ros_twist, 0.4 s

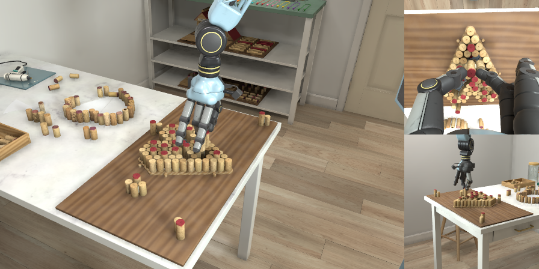R 600 -294 141, 1 3 -100, 43 90 3, 17, tips 0 -22 176, 30 102 174, 0 19 178, -30 100 175. Camera 534 640 722, 7 -84 -54, -99 -10 2

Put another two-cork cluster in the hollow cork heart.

twist: {linear: {x: -0.002, y: 0.002, z: -0.042}, angular: {x: -0.02, y: -0.01, z: 0.00}}
gripper: {position: 0.002}
thumb: {thumb_x: 0.000, thumb_y: 0.000, thumb_z: 0.000}
index: {index_x: 0.000, index_y: 0.000, index_z: 0.000}
middle: {middle_x: 0.000, middle_y: 0.000, middle_z: 0.000}
ring: {ring_x: 0.000, ring_y: 0.000, ring_z: 0.000}
